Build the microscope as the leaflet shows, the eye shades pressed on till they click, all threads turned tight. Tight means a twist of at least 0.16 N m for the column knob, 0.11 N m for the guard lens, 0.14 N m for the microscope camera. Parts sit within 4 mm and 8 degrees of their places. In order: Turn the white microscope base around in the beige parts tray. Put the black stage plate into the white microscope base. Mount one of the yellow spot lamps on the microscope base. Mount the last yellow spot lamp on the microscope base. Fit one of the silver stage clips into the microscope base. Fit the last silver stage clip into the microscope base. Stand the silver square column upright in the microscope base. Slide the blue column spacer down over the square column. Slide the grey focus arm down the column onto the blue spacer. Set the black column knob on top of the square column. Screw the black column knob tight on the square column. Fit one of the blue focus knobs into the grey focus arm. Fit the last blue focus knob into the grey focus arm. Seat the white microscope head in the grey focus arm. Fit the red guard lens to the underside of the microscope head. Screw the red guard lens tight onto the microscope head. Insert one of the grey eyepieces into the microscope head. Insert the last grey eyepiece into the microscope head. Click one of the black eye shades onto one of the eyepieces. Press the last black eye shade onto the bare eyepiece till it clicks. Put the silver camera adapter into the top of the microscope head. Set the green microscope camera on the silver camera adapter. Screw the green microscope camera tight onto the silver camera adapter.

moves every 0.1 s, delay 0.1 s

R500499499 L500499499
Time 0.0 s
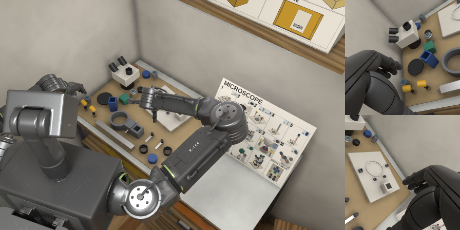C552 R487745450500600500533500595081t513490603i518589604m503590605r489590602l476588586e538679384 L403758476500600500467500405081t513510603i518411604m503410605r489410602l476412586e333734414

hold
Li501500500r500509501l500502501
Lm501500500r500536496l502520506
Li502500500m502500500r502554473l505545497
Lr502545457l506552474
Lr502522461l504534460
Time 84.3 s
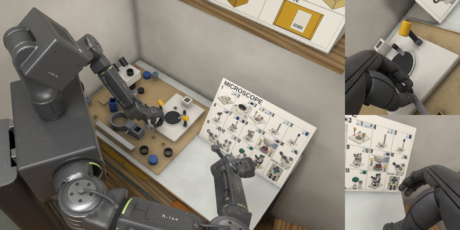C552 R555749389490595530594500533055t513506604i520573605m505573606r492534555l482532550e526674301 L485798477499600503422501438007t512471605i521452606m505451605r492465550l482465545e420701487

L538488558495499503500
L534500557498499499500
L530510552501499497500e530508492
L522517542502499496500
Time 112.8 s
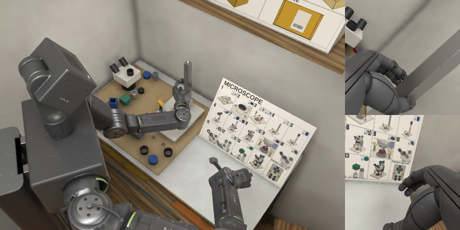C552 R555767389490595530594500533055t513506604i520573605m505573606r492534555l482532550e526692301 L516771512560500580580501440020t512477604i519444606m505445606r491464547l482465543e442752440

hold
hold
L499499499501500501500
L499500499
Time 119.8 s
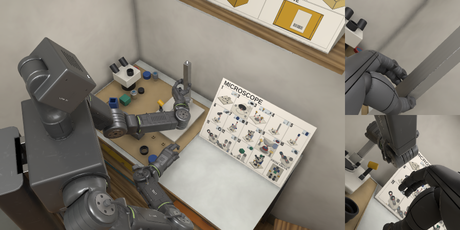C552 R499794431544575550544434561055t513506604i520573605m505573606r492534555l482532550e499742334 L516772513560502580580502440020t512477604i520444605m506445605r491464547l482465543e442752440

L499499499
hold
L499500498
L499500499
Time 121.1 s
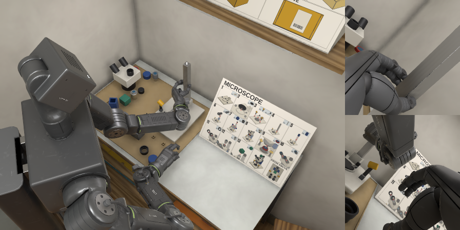C552 R499794431544575550544434561055t513506604i520573605m505573606r492534555l482532550e499742334 L516774513560502580580502440020t513477604i520444605m506445605r491464547l482465543e443752440

L500504498
L500505497
L500505498499500500500
L500505498
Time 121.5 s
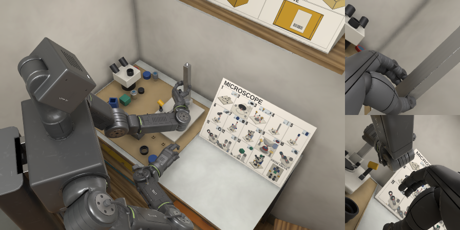C552 R499794431544575550544434561055t513506604i520573605m505573606r492534555l482532550e499742334 L516776513560502580580502440020t513477604i520444605m506445605r491464547l482465543e444751440

L500504498t503481493i499505499m499513494
L500504498498500501500
L500504498
L500504498498500501500
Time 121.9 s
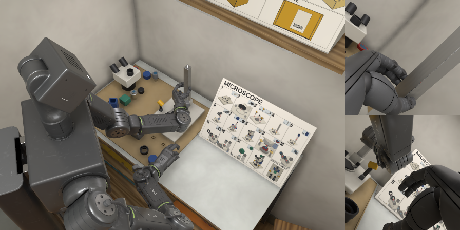C552 R499794431544575550544434561055t513506604i520573605m505573606r492534555l482532550e499742334 L516778512560503580580502440020t512477604i520443605m505445605r491464547l482465543e445751440

L499504498498500501500
L499504498497500502500
L499504498
L499504498498500501500
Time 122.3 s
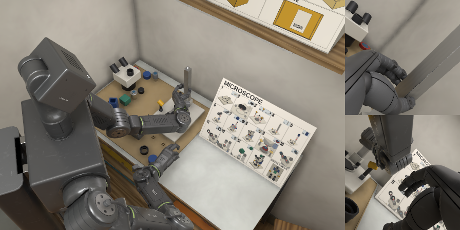C552 R499794431544575550544434561055t513506604i520573605m505573606r492534555l482532550e499742334 L516780512560507580580502440020t512477604i520444605m505445605r491464547l482465543e446751440

L499503499499500501500
hold
hold
hold
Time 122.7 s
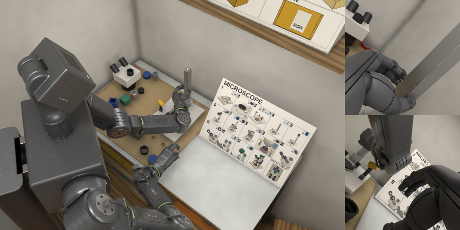C552 R499794431544575550544434561055t513506604i520573605m505573606r492534555l482532550e499742334 L516781512560509580580502440020t513477604i520443605m505445606r491464547l482465543e446751440

L499499499
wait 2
L499499499
Lt501489497i500503500m500508497
Lt500498500i500501500m500502500
Lt500501500i500499500m500499500
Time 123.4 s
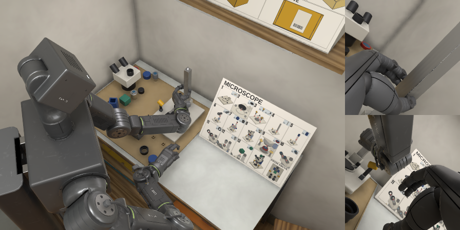C552 R499794431544575550544434561055t513506604i520573605m505573606r492534555l482532550e499742334 L517781512560509580580502440020t513477604i520443606m506444606r491464547l482465543e446751440

Lt500501500i500498500m500499500
Lt500501500i500497500m500498500
Lt500502500i500497500m500497500
Lt500507500i500493500m500492500r500501502l500501502
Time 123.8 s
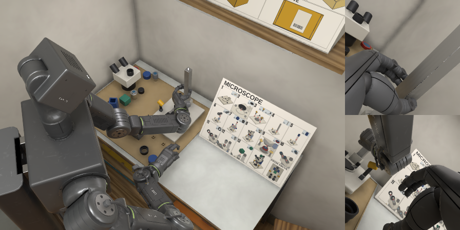C552 R499794431544575550544434561055t513506604i520573605m505573606r492534555l482532550e499742334 L517782512560509580580502440025t513480604i520441606m506442606r491464547l482465543e446751440

Lt500508500i500495500r500502503l500501503
Lt500505500m500495499r500502506l501502504
Ll500500503
Ll501502503
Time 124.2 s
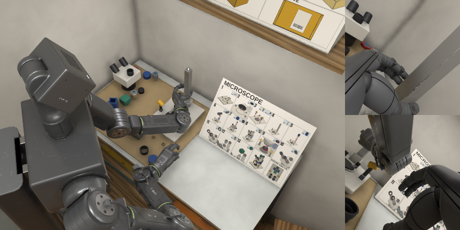C552 R499794431544575550544434561055t513506604i520573605m505573606r492534555l482532550e499742334 L516781512560509580580502440038t513486604i520436606m506435605r492466551l482466547e446751440

Lr500500502
L497497496r500500502l501501502
L491491487
L480486482499501499500t500504500i500495499m500496500
L463485484498503498500t500506500i500494499m500494500r500500501
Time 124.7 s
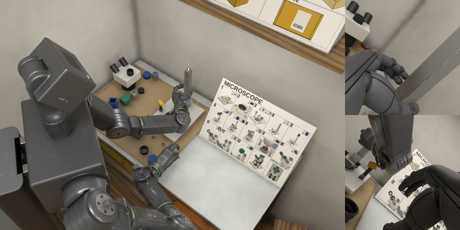C552 R499794431544575550544434561055t513506604i520573605m505573606r492534555l482532550e499742334 L516781511560509580580502440038t513486604i520435606m506435605r492466555l482467549e444752439

L446486492497506496500i500495500
L432487499496510494500e413511497
L423488502496513494500e402501502
L419489502495516495500e395488506
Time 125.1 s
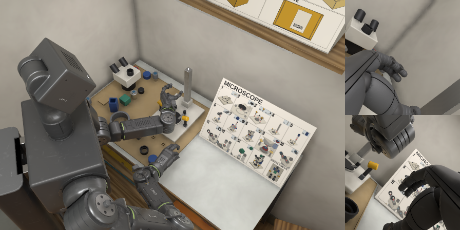C552 R499794431544575550544434561055t513506604i520573605m505573606r492534555l482532550e499742334 L500776507565510576576497435049t512492604i520430605m506429605r492466555l482467550e422758435

L418491500496519497500e393473508
L418491497496522499500e393457511
L419493493497525502500
L420495489497528506500
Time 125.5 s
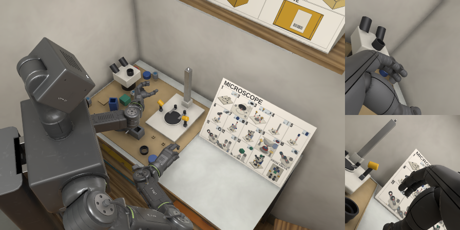C552 R499794431544575550544434561055t513506604i520573605m505573606r492534555l482532550e499742334 L473773508580511559560489421050t513492604i520430605m506429605r492466556l482467550e386751438

L424500486498531511500
L432505484499531516500e439426507
L442510484500530520500e458441499
R500500499 L454514487501526523500e473458495
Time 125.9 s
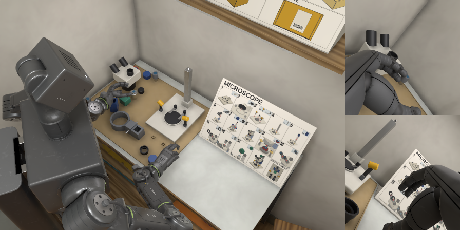C552 R499794431544575550544434561055t513506604i520573605m505573606r492534555l482532550e499742334 L447773503593522528530492405050t513492604i520430605m506429605r492466556l482467550e356725442

L463518493501521526500e485481482
L472521501502516529500e502522451
L475523508502513532500e522553433
L476527515501508534500e533560446
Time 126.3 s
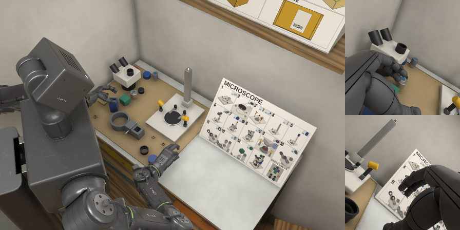C552 R499794431544575550544434561055t513506604i520573605m505573606r492534555l482532550e499742334 L433780500587549503504498400050t513492604i520430605m506429605r492466556l482467550e350717436

L476527520501505533500e532546476
L480524524501501529500e526531498
L485517522501500522500e520522505
L491509514e514514503
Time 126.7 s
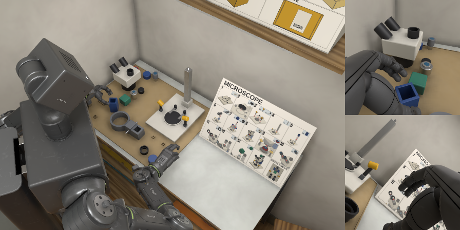C552 R499794431544575550544434561055t513506604i520573605m505573606r492534555l482532550e499742334 L425789506563578498497500400050t513492604i520430605m506429605r492466556l482467550e359734423

Le507507501
hold
L500499498500500501500
hold
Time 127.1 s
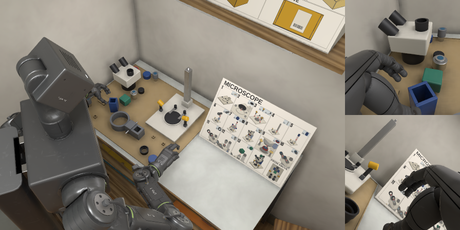C552 R499794431544575550544434561055t513506604i520573605m505573606r492534555l482532550e499742334 L422792510554584498497500400050t513492604i520430605m506429605r492466556l482467550e363737424

hold
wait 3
L501499499
hold
hold
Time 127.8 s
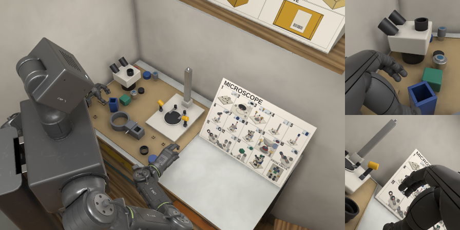C552 R499794431544575550544434561055t513506604i520573605m505573606r492534555l482532550e499742334 L422792510554584498497500400050t513492604i520430605m506429605r492466556l482467550e363737424

hold
L507510499
L513521498501500499500
L516525498
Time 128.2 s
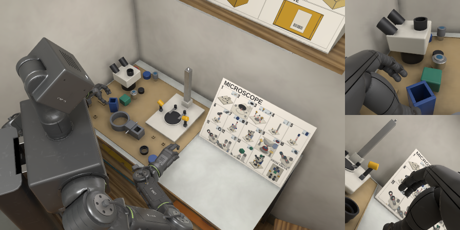C552 R499794431544575550544434561055t513506604i520573605m505573606r492534555l482532550e499742334 L424794510554584498497500400050t513492604i520430605m506429605r492466556l482467550e363738424

L514522498
L509513499500500500500
hold
hold
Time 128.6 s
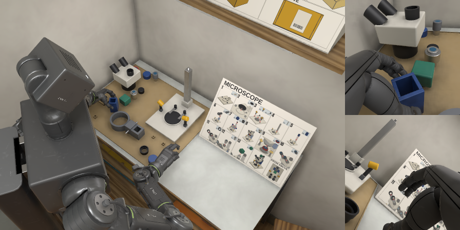C552 R499794431544575550544434561055t513506604i520573605m505573606r492534555l482532550e499742334 L428801510555584499497500400050t513492604i520430605m506429605r492466556l482467550e368742425

Lt500496500i500502500m500503500
Lt500494500i500505500m500505500
hold
Lt500495500i500505500m500505500
Lt500496500i500505500m500505500
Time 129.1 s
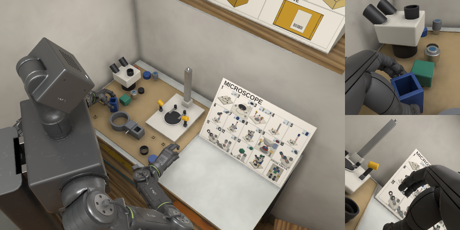C552 R499794431544575550544434561055t513506604i520573605m505573606r492534555l482532550e499742334 L428801510554584499497500400042t513488604i520434606m506433605r492466556l482467550e369743425

Lt500496500i500506500m500505500
Li500506500m500505500
Lt500501500i500501500m500502500
Lt500496499i500502499
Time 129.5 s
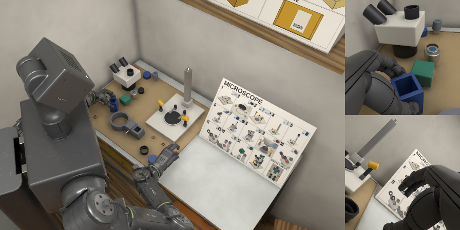C552 R499794431544575550544434561055t513506604i520573605m505573606r492534555l482532550e499742334 L428801510554584499497500400034t513485604i520438606m506438605r492466556l482467550e369743425

Lt501490499i499504499m499502499r500500498l500499498
Lt501486498i499506499m499504499l500500498
Lt501488498r500500497
L499498499t501488498i499508499m500506499l501500498
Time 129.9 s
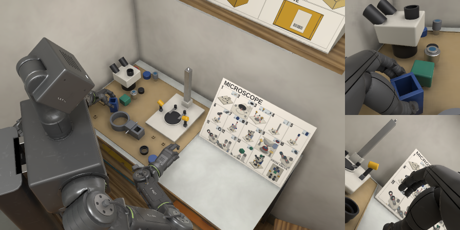C552 R499794431544575550544434561055t513506604i520573605m505573606r492534555l482532550e499742334 L428801510554584499497500400032t513483604i520439605m505438605r492466554l482467548e369743425

L499494499r500500498
L499488499m500506498r500500498l501499498
L500480499r500500498l500500498
L500477499
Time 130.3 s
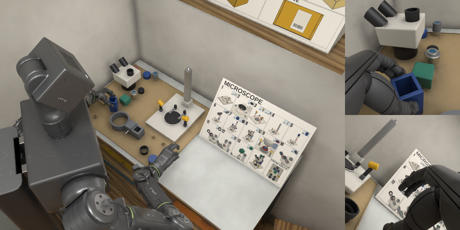C552 R499794431544575550544434561055t513506604i520573605m505573606r492534555l482532550e499742334 L428799510554584499497500400032t513484604i520439606m505439605r492466551l483467546e368742424

L500481499r500500498l500500498
hold
hold
Lr500499498l500499499
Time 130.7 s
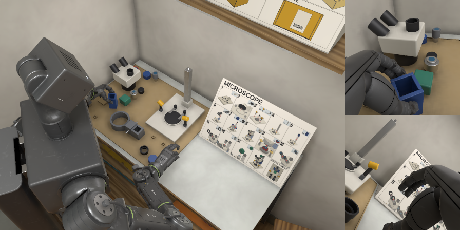C552 R499794431544575550544434561055t513506604i520573605m505573606r492534555l482532550e499742334 L428793510554584499497500400032t513484604i520439606m505439605r492466549l482467544e367741424

hold
L501497498
L513487496500503499500
L527475494499506498500
L542462492498510497500
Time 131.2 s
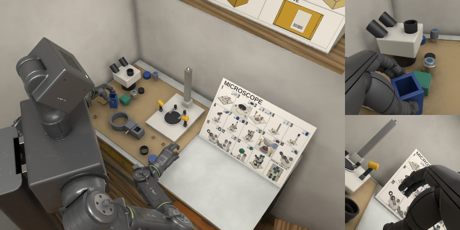C552 R499794431544575550544434561055t513506604i520573605m505573606r492534555l482532550e499742334 L430792510555584498495500400032t513484604i520439606m505439605r492465548l482466543e367741424

L550454492498512497500
L554449492498514497500
L555448493498515496500
L554447495498516496500
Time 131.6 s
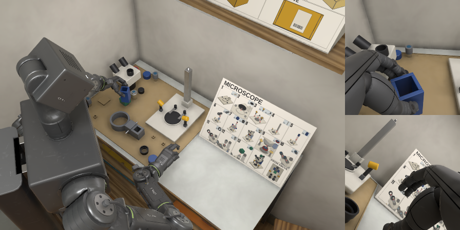C552 R499794431544575550544434561055t513506604i520573605m505573606r492534555l482532550e499742334 L448776507556582488481498402032t513484604i520439606m505439605r492465548l482466543e369742430

L554446497499516496500
L554446499499517496500
L554446500499517496500t500487498r500499499l500499499
L554446502499518496500
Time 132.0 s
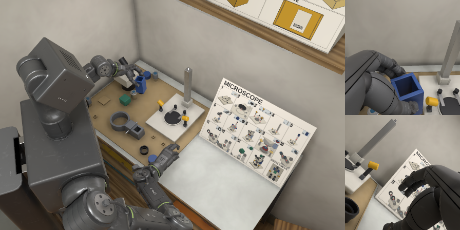C552 R499794431544575550544434561055t513506604i520573605m505573606r492534555l482532550e499742334 L466758506556579475463497407032t513484604i520439606m505439605r492465548l482466543e374741447

L554446504500518496500
L554447507500518497500
L556449510501517497500
L559454514501515499500
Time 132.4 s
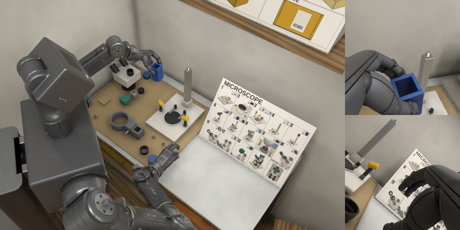C552 R499794431544575550544434561055t513506604i520573605m505573606r492534555l482532550e499742334 L485741507552577463444498417032t511484605i520440606m505439605r492464547l482465542e385734467

L562463517502513500500
L561483517504507502500
L557503514505502504500
L545518508505497504500
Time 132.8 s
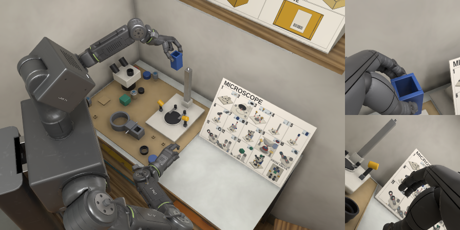C552 R499794431544575550544434561055t513506604i520573605m505573606r492534555l482532550e499742334 L507731512545579458432499426032t511484605i520440606m505439605r492464547l482465542e403722485

L532523502504495504500
L518518499503496502500
Lt503487498m500505499r499499500
hold
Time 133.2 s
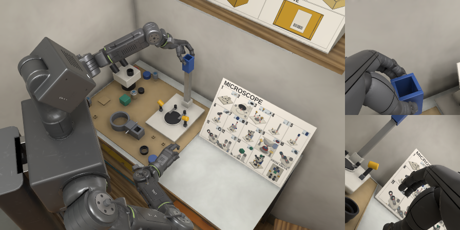C552 R499794431544575550544434561055t513506604i520573605m505573606r492534555l482532550e499742334 L517738514543582463435499424032t511484605i520440606m505439605r492464547l482465542e414722486

hold
hold
hold
hold
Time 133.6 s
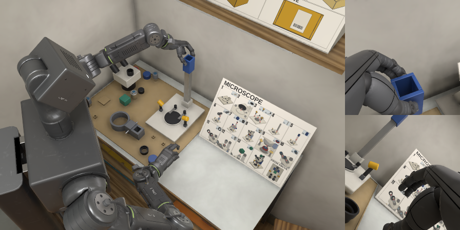C552 R499794431544575550544434561055t513506604i520573605m505573606r492534555l482532550e499742334 L518738514543582463436500423032t512484605i520439606m505439605r491464547l482465542e415722486

L498501498
L498503498
L498505499
L499505499
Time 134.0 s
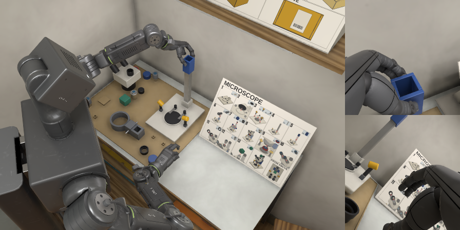C552 R499794431544575550544434561055t513506604i520573605m505573606r492534555l482532550e499742334 L517739513543582463436500423032t512484605i520439606m505439605r491464547l482465542e415723486

L499505499
L499505498
L499505498
L499505498
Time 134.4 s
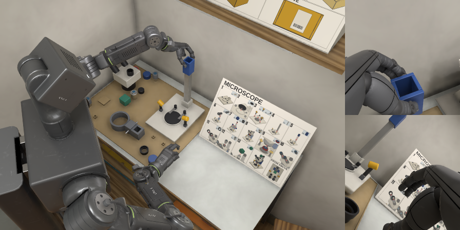C552 R499794431544575550544434561055t513506604i520573605m505573606r492534555l482532550e499742334 L517741514543582463436500423032t512484605i520439606m505439605r491464547l482465542e415724485

L499505499
L499504499
L499503499
hold
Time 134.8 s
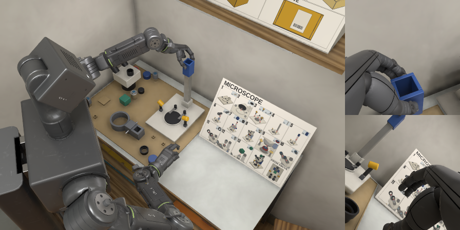C552 R499794431544575550544434561055t513506604i520573605m505573606r492534555l482532550e499742334 L517743514543582463436500423032t512484605i520439606m505439605r491464547l482465542e414724485

L499500498
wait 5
L498498498
hold
hold
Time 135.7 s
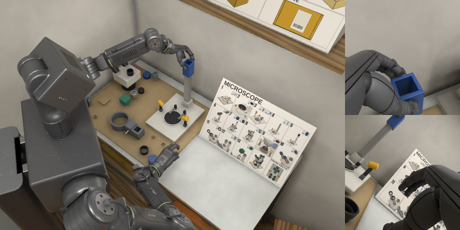C552 R499794431544575550544434561055t513506604i520573605m505573606r492534555l482532550e499742334 L517744514543582463436500423032t512484605i520439606m505439605r491464547l482465542e414725484

hold
L499504499
L499517499
L499530499500500501500
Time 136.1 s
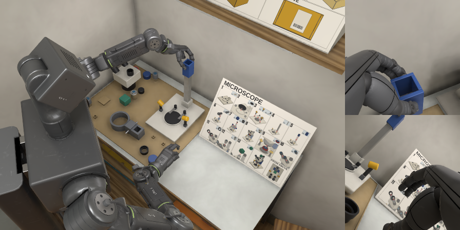C552 R499794431544575550544434561055t513506604i520573605m505573606r492534555l482532550e499742334 L517745514543582463436500423032t512484605i520439606m505439605r491464547l482465542e414725484

L499539498
L499541498
L499542499
L499542499
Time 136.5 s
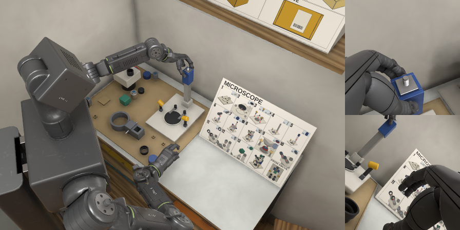C552 R499794431544575550544434561055t513506604i520573605m505573606r492534555l482532550e499742334 L517758514543583463436499423032t513484605i520439606m505439605r491464547l482465542e414729482

L499542499
L499541499
L499542498
L499540499
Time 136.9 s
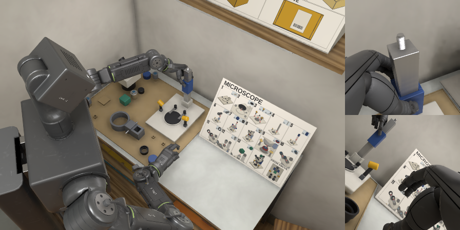C552 R499794431544575550544434561055t513506604i520573605m505573606r492534555l482532550e499742334 L517773514543583463436499424032t513484605i520439606m505439605r491464547l482465542e416733478

L499536499
L499529499
L499521498
L499513498
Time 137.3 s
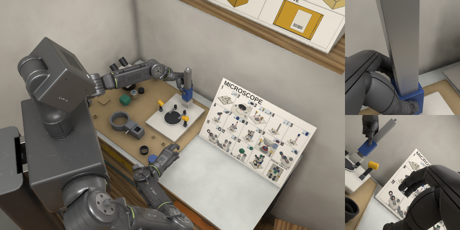C552 R499794431544575550544434561055t513506604i520573605m505573606r492534555l482532550e499742334 L517785514543583463436499424032t513484605i520439606m505439605r491464547l482465542e419737474

L499506499
hold
hold
hold
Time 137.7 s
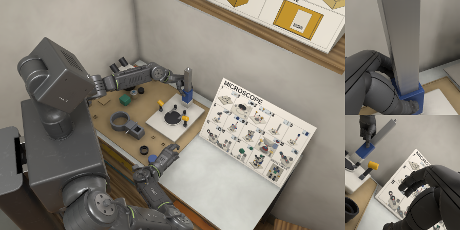C552 R499794431544575550544434561055t513506604i520573605m505573606r492534555l482532550e499742334 L517788514543583463436499423032t513483605i520439606m505439605r491464547l482465542e420738473

L499499499
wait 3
Lt500489497
Lt500494499i500503499m500503499
Lt500501500i500499500m500499500
hold
Lt500502500i500498500m500498500
Lt500502500i500498500m500498500
Lt500503500i500497500m500497500
Lt500505500i500494500m500495500r500500502l500501501
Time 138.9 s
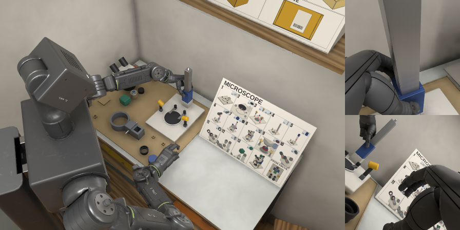C552 R499794431544575550544434561055t513506604i520573605m505573606r492534555l482532550e499742334 L517788514543583463436499423037t513486605i520436606m506436605r491464547l482465542e420738473

Lr500502505l500502504
Lt499503500i500497500r500501503
Lt499501500r500502505l501501505
L496492501r500500503
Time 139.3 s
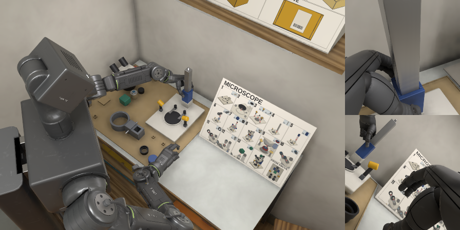C552 R499794431544575550544434561055t513506604i520573605m505573606r492534555l482532550e499742334 L517788514543583463436499423046t513490605i520431606m506432605r491465551l481467545e420738473

L490482505500501500500m500499500l501500503
L479472510501505499500t500505500i500494500m500494500r500500502
L468467512501511496500
L461467509502518493500l500500501
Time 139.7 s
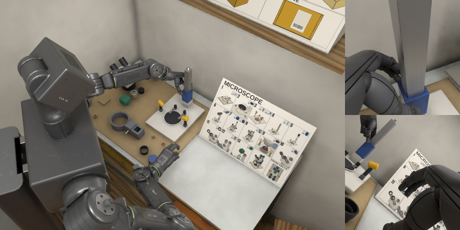C552 R499794431544575550544434561055t513506604i520573605m505573606r492534555l482532550e499742334 L514783516542583463435499424049t512491605i520430606m506430605r491465554l482467549e417736475

L459469504504524490500r500501501
L462472496506529487500
L464475489508532485500
L467480482510535484500
